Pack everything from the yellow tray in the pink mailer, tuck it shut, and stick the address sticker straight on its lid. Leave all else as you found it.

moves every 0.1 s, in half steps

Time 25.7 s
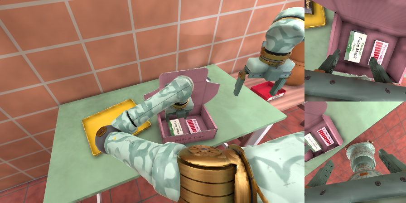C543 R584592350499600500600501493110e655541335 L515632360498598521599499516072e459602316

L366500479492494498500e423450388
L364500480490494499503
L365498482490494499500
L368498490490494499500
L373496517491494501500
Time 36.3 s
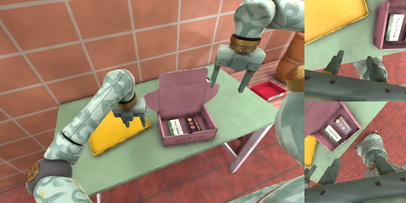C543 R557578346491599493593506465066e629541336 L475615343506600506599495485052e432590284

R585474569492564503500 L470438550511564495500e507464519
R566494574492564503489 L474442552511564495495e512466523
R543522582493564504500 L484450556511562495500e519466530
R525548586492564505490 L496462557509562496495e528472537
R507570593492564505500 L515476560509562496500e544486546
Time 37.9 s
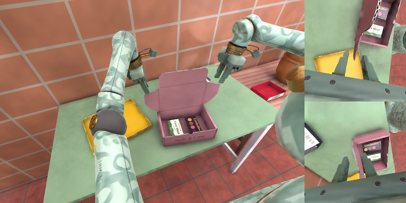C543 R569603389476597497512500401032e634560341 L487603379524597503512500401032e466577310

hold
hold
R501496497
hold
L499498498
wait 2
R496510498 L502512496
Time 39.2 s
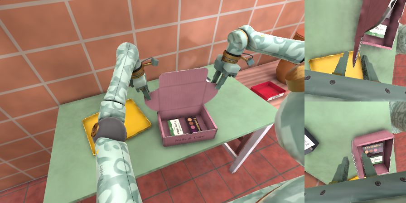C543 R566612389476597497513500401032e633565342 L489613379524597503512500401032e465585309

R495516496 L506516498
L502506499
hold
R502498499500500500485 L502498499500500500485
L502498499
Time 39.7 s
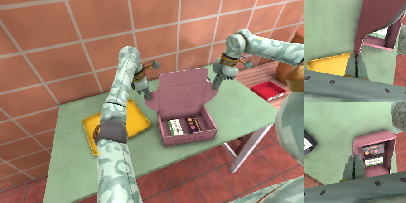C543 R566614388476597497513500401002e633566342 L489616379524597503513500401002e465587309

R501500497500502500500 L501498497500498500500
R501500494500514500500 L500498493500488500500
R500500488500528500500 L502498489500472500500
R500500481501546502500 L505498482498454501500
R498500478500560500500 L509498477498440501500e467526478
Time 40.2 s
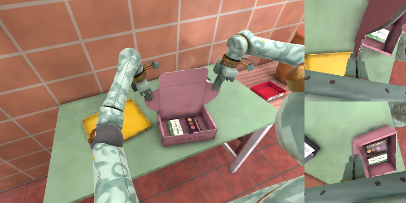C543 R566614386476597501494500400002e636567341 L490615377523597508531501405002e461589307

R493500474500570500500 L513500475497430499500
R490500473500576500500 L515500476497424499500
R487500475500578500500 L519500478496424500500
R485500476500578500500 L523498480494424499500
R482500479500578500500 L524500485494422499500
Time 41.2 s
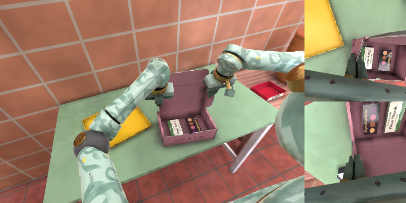C543 R558615375494596529402500480002e631567343 L500616368497595532600502504002e452589302

R497520469539526508500 L512520466531472499500
R503526465545514507500 L507526462539488501500
R506530465548506507500e508494497 L504530462540496503500
R506530468544502505500e490464499 L503530465536498501500
R504526476537502505500e468424499 L502528473529498500500
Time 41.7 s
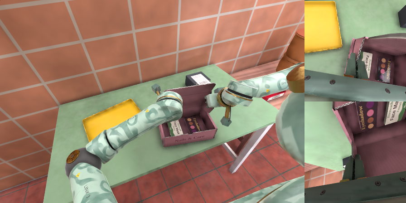C543 R557621367492578562400497491002e632566342 L502622360490576564599499517002e445600293

R505520482528502503500e446394494 L501522480521500499520
R507510493e454418491 L501514487508500497500
Re478468495
hold
hold
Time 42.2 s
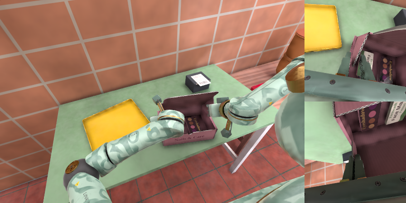C543 R558624364492570571400497491002e625552341 L503625357490569571599497517022e444605289

R500500500
R500500500501500502500
hold
hold
L502488489
L504472473501502502500
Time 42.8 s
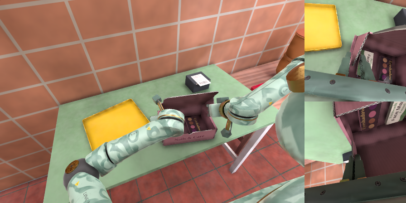C543 R558624364492570571400497491002e625552341 L503624357490570571599497517022e444605290

L511450455502506503500
L518434443502514506500
L528432456506532513500
L538438473507548519504
L542442485510556522500
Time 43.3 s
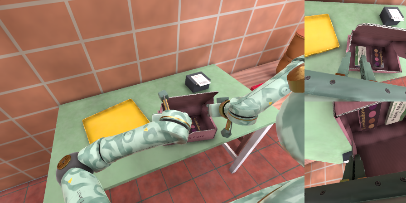C543 R558624364492570571400497491002e625552341 L508610346500566575600505496026e441598291

L544442486511558521500
L542444485511558521500
L542444485511560521504
L542444485511560521500
L542446485511558521500
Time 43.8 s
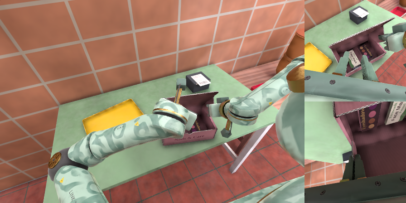C543 R558624364492570571400497491002e625552341 L519595342526562574581527448030e440592292

L540454491512558523500
L534462502512558523506e508502509
L527478516511558521500
L519494530511558521500
L513506542511556521500
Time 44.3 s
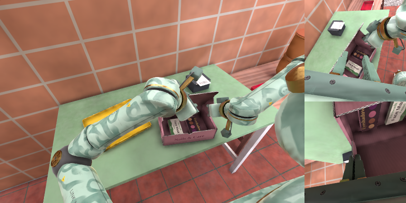C543 R558624364492570571400497491002e625552341 L527588344549564560539545420036e442592294

L508514542512550519500
L504512533509538513500
L502508522505524508500
L500502512503512505500
hold
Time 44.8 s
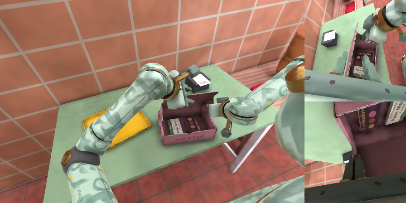C543 R558624364492570571400497491002e625552341 L529591352558567547508552415036e445595296

hold
hold
L508504512497500499500
L516510525494500499500
L526524533
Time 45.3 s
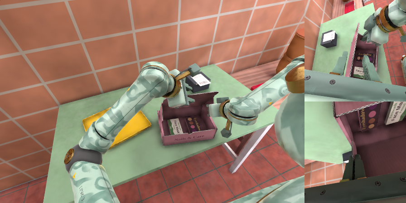C543 R558624364492570571400497491002e625552341 L530592354558568545508551414036e447596297

L532536532
L531536525
L526528519500500500482
L515514509
hold
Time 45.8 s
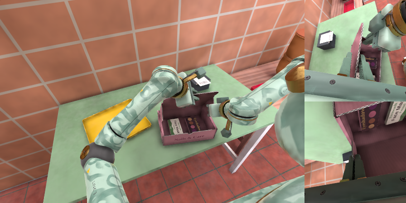C543 R558624364492570571400497491002e625552341 L537599360558568545507550414018e454600300

L499500498
R500500500501500502520 L499500498500500500482e504506500
hold
hold
R501500497500500500500
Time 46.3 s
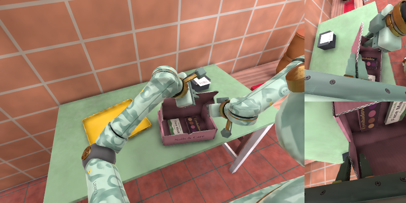C543 R558624365492569571400497491022e625552341 L537599360558568545508551414002e455601300

hold
R499498498
R501496497
R502486489
R505474475
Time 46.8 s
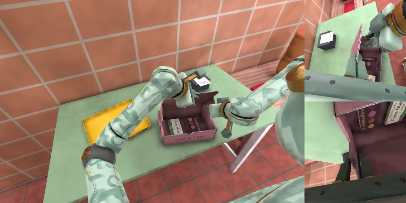C543 R558623363492570571400497491022e625551341 L537599360558568545508551414002e455601300

R522458460
R541450457498500501500
R567454493491498501500
R580464539483496504506e641508445
R566472581471494507500
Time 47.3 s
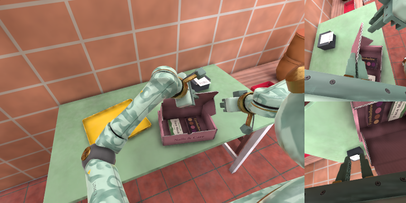C543 R570612361490573567401495490027e644547333 L537599360558568545508551414002e455601300

R533476603462494508506
R488488610457492511500
R454504606457490511504
R428526591457490511500
R413546575457490511504
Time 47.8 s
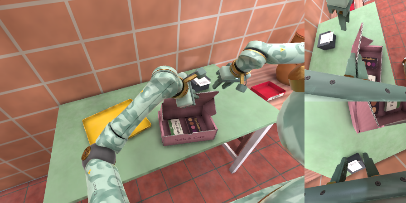C543 R567612387479591535403482487037e643553335 L537599360558568545508551414002e455601300

R411572550457492511500
R417596530459490510505
R427612512460490509500
R435616499460492509503
R442608492465492508500
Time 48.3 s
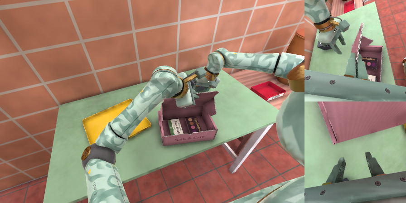C543 R547635395468595498406468488049e615571346 L537599360558568545508551414002e455601300

R450596489471492507500
R466564481481496503500
R483534473489498502500
R496512472
R502504473
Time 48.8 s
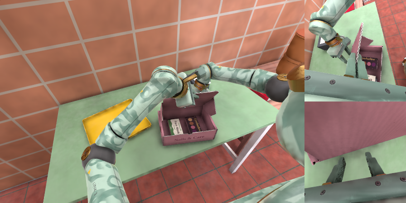C543 R540650391465592481408463490049e603583345 L537599360558568545508551414002e455601300

R501500483
hold
R501498497
hold
hold
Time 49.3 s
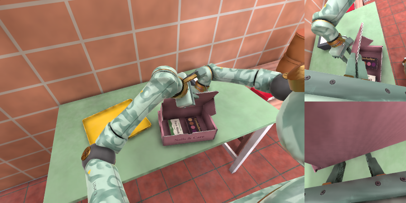C543 R540650389465592482408463490049e606582345 L537599360558568545508551414002e455601300

L501504497506500501500
L501504494513500501500
L502508492524500504500
L501512487534500504500
L502516484542500506500
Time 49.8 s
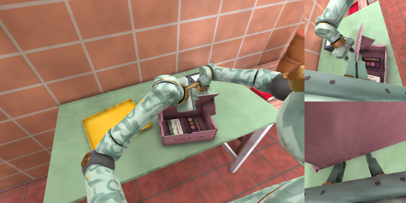C543 R540650389465592482408463490049e606582345 L537600359557561555507564423002e453606296

L502516484547500506500
L503518486548500505500
L504516488548500505500
L502516489550500504500
L502516489550500504500
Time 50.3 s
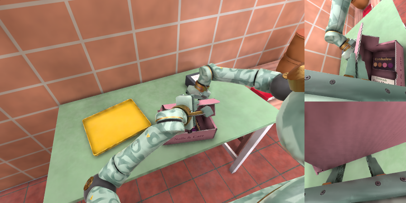C543 R540650389465592482408463490049e606582345 L538604355555536575504589455002e453623283

L501518490550500504500
L500516493549498502500
L500518493549498502500
L501518494549498502500
L500518496549498502500
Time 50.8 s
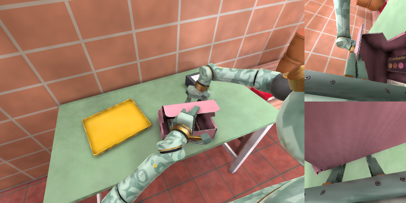C543 R540650389465592482408463490049e606582345 L538609353555504583500600496002e454635266

L498518497549498502500
L499518498549498502500
L500518500549498502500
L500518500544498502500
L498516501542498502500
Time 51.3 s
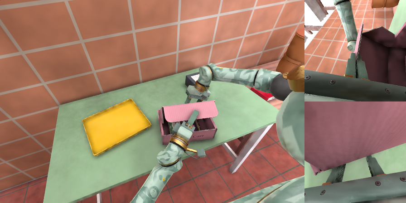C543 R540650389465592482408463490049e606582345 L538614353556472578496593537002e466646252

L498512501531498499500
L498508501521498499510
L498508501505498497508
L498510501490498495526
L500516504475498495500
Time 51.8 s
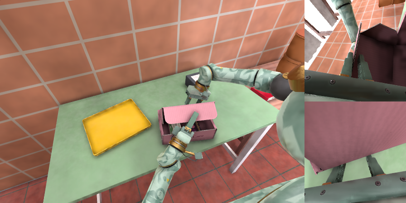C543 R540650389465592482408463490049e606582345 L538617353556462574496588548028e474649248

L500518504466498496519
L500522504459500495500
L500522500455500496511
L501524497452500495500
L500522493453500497511
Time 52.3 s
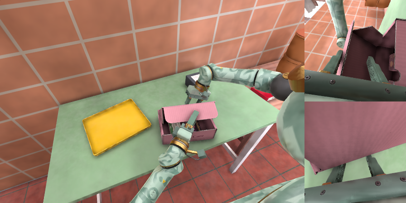C543 R540650389465592482408463490049e606582345 L538621354554488583499599515059e461643254

L502522492453502497500
L502520489453502497500
L502516489452502495500e474474538
L502514489450500496500
L502510489451500498500
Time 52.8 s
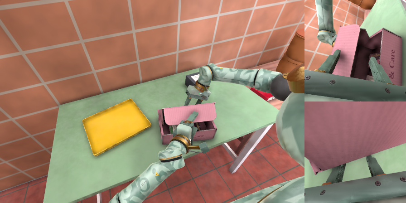C543 R540650389465592482408463491049e606582346 L538625350554520582503597474071e453636263

L502508489453502497500
L504508488452502495500
L504508488452502495500
L504506488453502497500
L502506489455500496500
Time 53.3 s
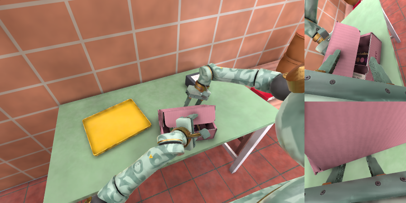C543 R540650389465592482408463491049e606582346 L538627347556548567506579438070e451629274

L503512486463500498500
L503520486473500498500
L503530486484500498500
L503538486
L502542489
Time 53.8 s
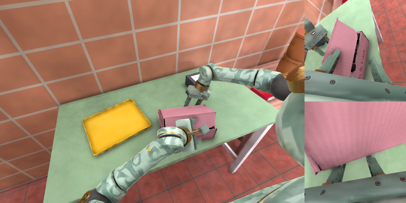C543 R540650389465592482408463491049e606582346 L539631342557559557507565425070e450627275

L502540489
L502540492
L500548493
L501540497
L502532496
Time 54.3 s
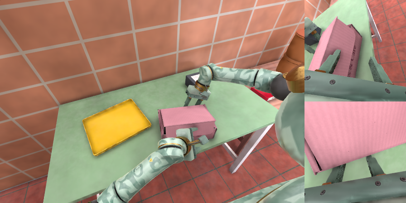C543 R540650389465592482408463491049e606582346 L539642339557560556507565424070e450631269

L503520491
R500500496497498499500 L504508483
L502500477
L504498476
L502498484
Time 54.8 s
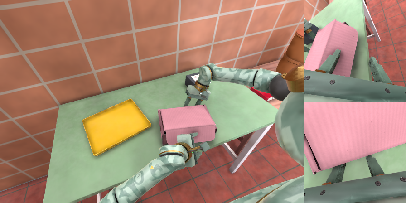C543 R540650389465592481408463491049e605582346 L539645334557560557507565424070e450633265

L503500493
hold
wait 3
L503500501
hold
hold
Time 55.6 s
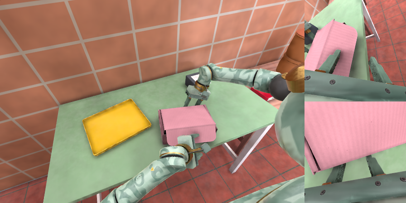C543 R540650389465592481408463490049e605582345 L540645334557560557507565424070e450633265

hold
L501488502498502501500
L500476504
L501458509500504500500
L500448512504504500500e500484529
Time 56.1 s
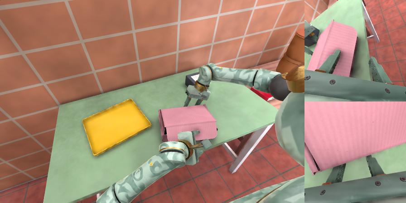C543 R540650389465592481408463491049e605582345 L540639335558560555506565424070e449631268

L499442517510504501500e501484528
L499442524516502502500
L498444530521500503500
L498452530524500501500
L499464524520500501500
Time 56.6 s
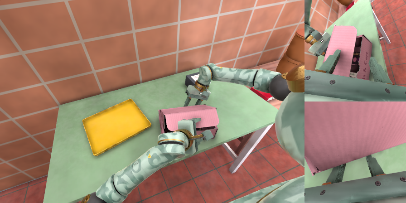C543 R540650389465592481408463491049e605582346 L539625341558551563504576435070e450628274

L499476517514500500500
hold
L499496503
hold
L500500500
hold
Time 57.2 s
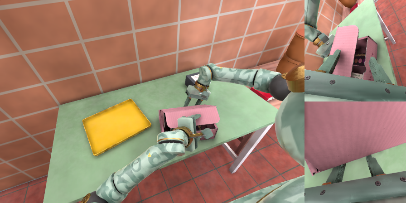C543 R540650389465592481408463491049e605582346 L539623343558548566504579439070e450628274

L501502502506500501500
L500502504513500501500
L500504507523498502500
L500506512533498503500
L500506514540498503500
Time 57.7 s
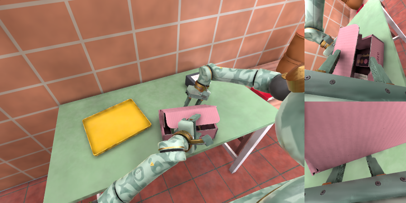C543 R540650389465592481408463491049e605582345 L539624345557536574503589455070e451632270

L500506514544500502495
L498504516547500503500
L498502516547498503482
L498494516547498503500
L498488516547498503484
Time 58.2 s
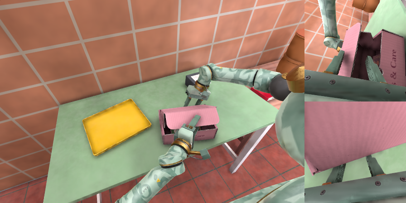C543 R540650389465592481408463491049e605582346 L539623349557504582501600495039e454639258

L498482516548498505500
L498480516547498503483
L499478513544498502500
L499480510538498504490
L499484506528498503494
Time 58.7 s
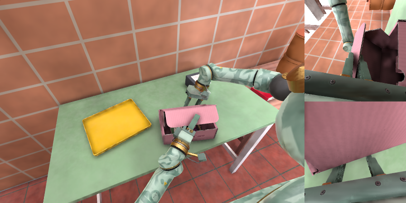C543 R540650389465592481408463491049e605582346 L539618351557475578498595532013e465646251

L498492504517498501495
L500490500509500499486
L500494500
L498494501
hold
